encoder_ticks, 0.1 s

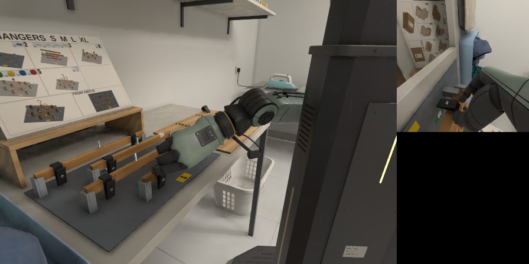R joints -121 -18 115 -25 -36 -36, -81 431 79, 36 73 -58, -88 48 5, 13, tips 21 34 148, 21 78 150, 8 54 76, -13 51 67. Torso joints 683. Base. Camera -544 335 346, 93 3 -36, 3 -100 2
668,1841,3358,1764,1636,1633,13,21,34,148,21,78,150,8,54,76,-13,51,67,683,0,0,2048

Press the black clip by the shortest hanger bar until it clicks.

668,1841,3358,1765,1636,1633,14,21,33,148,21,79,150,8,53,76,-13,51,68,683,0,0,2048
